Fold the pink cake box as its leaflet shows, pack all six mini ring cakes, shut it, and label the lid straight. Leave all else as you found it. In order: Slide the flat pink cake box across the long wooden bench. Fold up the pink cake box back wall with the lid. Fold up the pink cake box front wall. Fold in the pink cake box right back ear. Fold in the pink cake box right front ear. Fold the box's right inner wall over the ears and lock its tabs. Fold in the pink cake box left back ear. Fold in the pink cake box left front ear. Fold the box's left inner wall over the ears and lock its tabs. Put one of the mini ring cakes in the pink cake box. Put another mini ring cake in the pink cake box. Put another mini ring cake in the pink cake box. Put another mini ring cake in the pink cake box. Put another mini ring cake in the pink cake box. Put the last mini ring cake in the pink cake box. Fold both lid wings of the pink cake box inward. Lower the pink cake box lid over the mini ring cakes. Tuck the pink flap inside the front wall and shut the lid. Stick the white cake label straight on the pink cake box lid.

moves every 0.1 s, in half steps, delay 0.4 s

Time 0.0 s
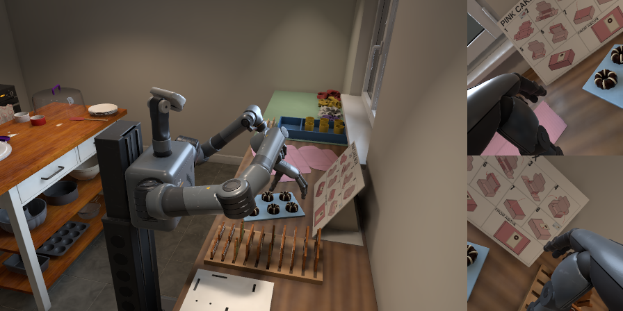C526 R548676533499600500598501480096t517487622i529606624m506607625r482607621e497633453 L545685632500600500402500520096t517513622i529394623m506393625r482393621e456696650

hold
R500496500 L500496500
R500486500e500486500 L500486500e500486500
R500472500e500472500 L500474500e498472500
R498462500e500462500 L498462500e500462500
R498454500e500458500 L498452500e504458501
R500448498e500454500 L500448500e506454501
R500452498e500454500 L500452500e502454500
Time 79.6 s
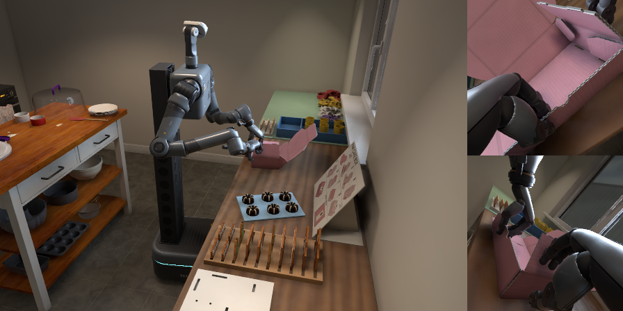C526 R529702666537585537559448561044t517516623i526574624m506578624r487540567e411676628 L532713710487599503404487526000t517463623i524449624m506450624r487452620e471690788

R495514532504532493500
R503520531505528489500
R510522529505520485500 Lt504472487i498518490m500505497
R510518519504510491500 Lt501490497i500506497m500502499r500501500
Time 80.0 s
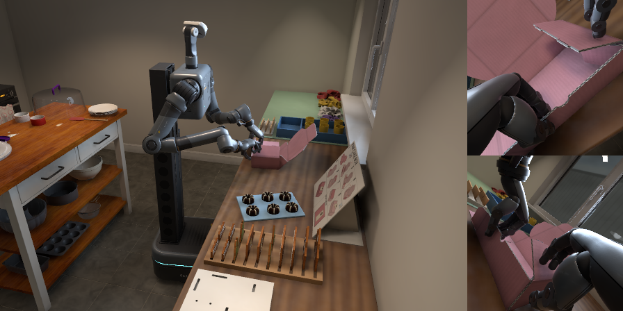C526 R527702671548583529571444543046t517516623i526577625m506578624r487540567e400677645 L532713710487599503404487526000t517463623i524449624m506450624r487452620e471690788

R505512507500504498500i500499500 Lt500501500i500499500m500499500r500499500
R503510505t500504500m500499500 Lt500501500i500499500m500499500r500498500
Rt500508500i500497500m500497500r500500498 Lt500501499i500498500m500498500r500497500
Rr500500497 Lt500502500i500498500m500497500r500497500
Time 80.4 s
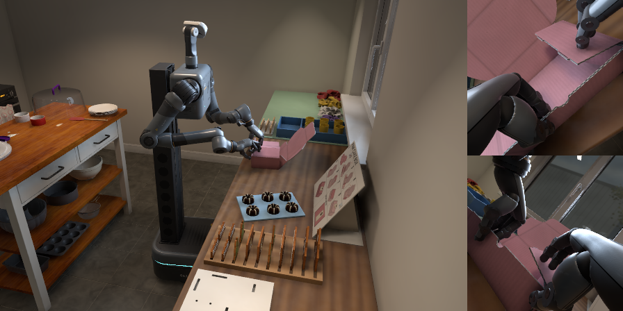C526 R528704676560576524571435528048t517515623i527582625m506578624r487540567e395676658 L532713710487599503404487526000t517463623i524448624m506449624r487452620e471690788

Ri500496499 L500502500500500500500t500505500i501493500m500492500r499493500
Rt501506499i500495499r500500497 Lt500507501i501490501m500489501r499488500
Ri500494499m500499500 Lt500504501r499491500
Rt500505499r500501498 Lt500501501m500495501r499493501
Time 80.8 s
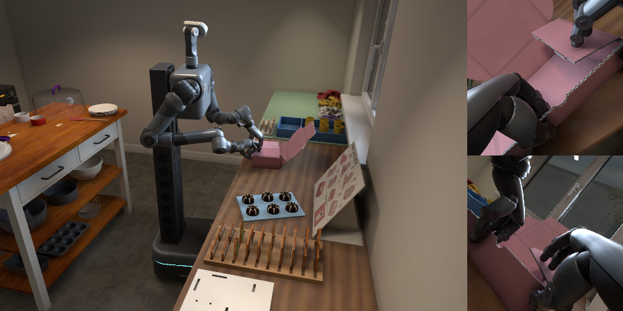C526 R529704677560576523571435527045t517518624i527583625m506576624r487540565e395676660 L532714710486599504404486526003t517466623i524446624m506447624r487449620e471690788

Rm500498500r500501498 Lt500499500i500499500
Rt500503500m500499500r500501498
R500506500t500502500 L502494502t500501500i500499500m500498500r500497500
Rt500501500i500496500m500501500 L500456510t500507500i501493500m500493500r499492500
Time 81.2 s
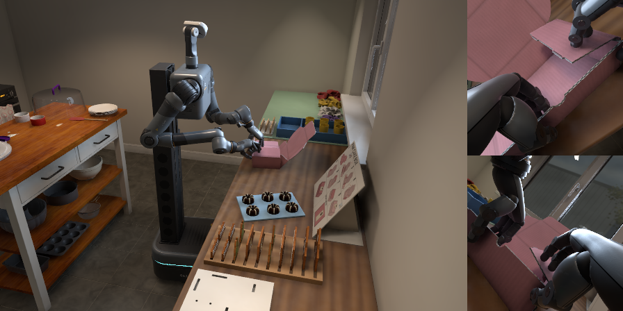C526 R529705677560576523571435527042t517520623i527583624m506575624r487540562e395676660 L532714710486599504404486526018t517471624i525436625m506437624r486439620e471690788

Rr500500501 L500418518498504498500m500493500
Rt499500500r500499502 L513420534494512490500
Ri500497500 L530444550491522486500
Rr500499502 L539466556489526483500
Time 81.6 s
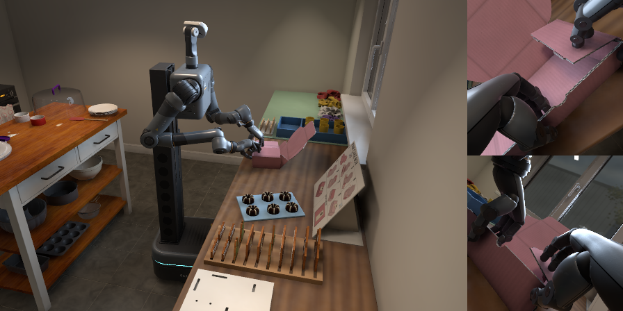C526 R529705677560576523571435527042t517520623i527582624m506575624r487541560e395676660 L532710711487599504404486526021t517472624i525435625m506435625r486435621e472690788

Rr500500502 L541480556488528481500
L543484554486530481500
Rt500499500 L544486553486528481500
Rr500500501 L546486553486528481500
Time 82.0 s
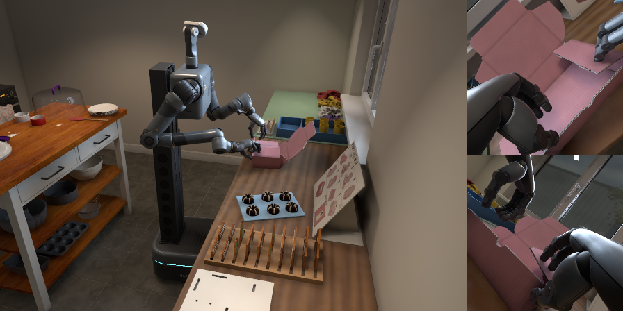C526 R528705677560576523571435528043t517519624i527582624m506576624r487540563e395676660 L538697720496600499408497540031t517477624i526429625m506429625r485429621e471687797

L546488551488528481500
L552490550488528481500
Rr500500501 L561494548486528481500
L575504543485528482500
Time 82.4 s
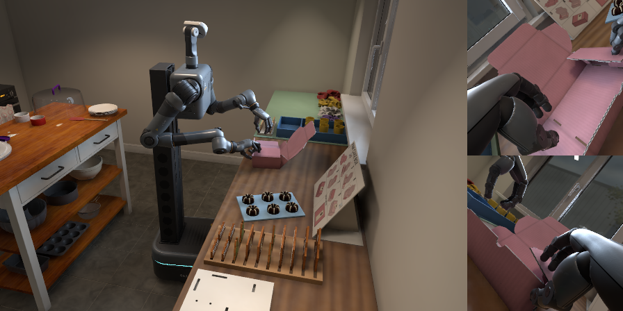C526 R528705677560576523571435527044t517519624i527583625m506576624r487541564e395676660 L548693732510599488420515559031t517477624i526429625m506429625r485429621e466681812

L589514534485526484500
L600524522486522489500
L604532512490518492500
L603536508491516494500
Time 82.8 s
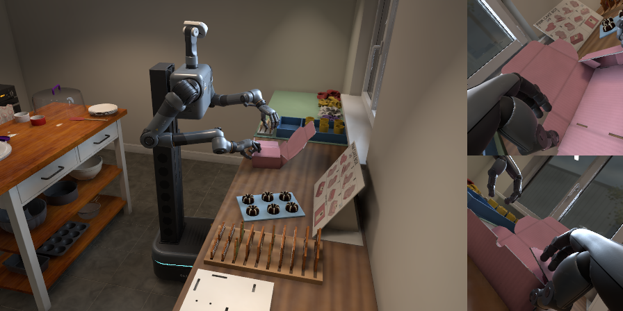C526 R528705677560576523571435528044t517518624i527583625m506576624r487541565e395676660 L561692742520595475438532572031t517477624i526429625m506429625r485429621e467672823

L601536506491516494500
L602536502489516494500
L595534494491516494500
L563522467495516495500
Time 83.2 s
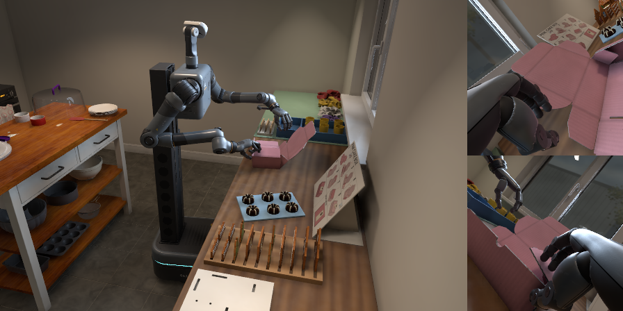C526 R528705677560576523571435528044t517518624i527582624m506576624r487541565e395676660 L584698746522590464452543577031t517477624i526429625m506429625r485429621e484668821

L525510442498516498500
L498500434500516498500
L482490443500512500500
L468476468500508500500
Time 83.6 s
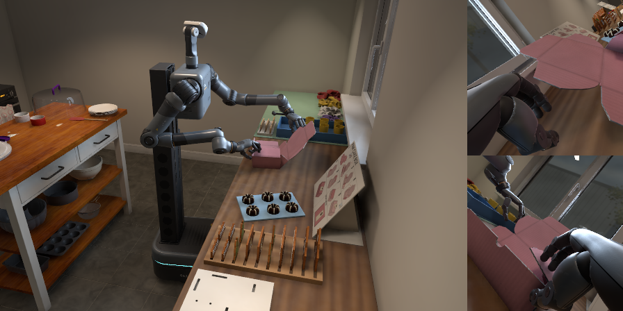C526 R529705677560576523571435528044t517518624i527582624m506576624r487541565e395676660 L603704743521587455463550579031t517477624i526429625m506429625r485429621e502668807

L456466495500506500500
L453460508
L453458508500502500500
L451464508
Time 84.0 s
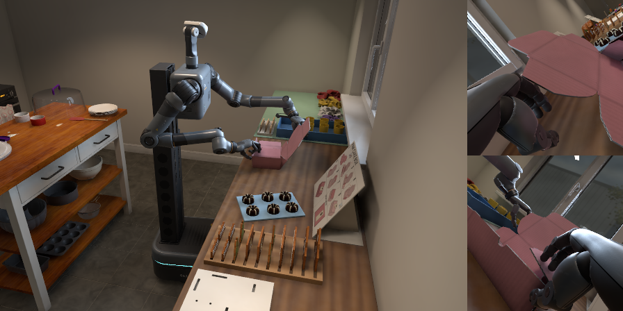C526 R529705676560576523571435528044t517518624i527582625m506576624r487541565e395676660 L600702731516587453471550582031t517477624i526429625m506429625r485429621e505668803

L449472507500502500500
L449478507
R502502500499498504500 L451482508500502502500
R506504501495498515500e516512520 L462488506i500501500
